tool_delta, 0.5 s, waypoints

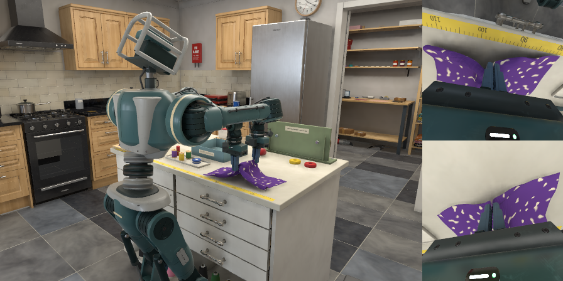R 221 440 1413, -5 100 -7, 72 -1 -69, 5. L 110 441 1300, 5 100 5, -72 0 69, 2. Base. Camera 512, 0 23 97, 100 0 0

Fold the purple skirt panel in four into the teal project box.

R504501475504504500499 L492500476500499501498 B500500500
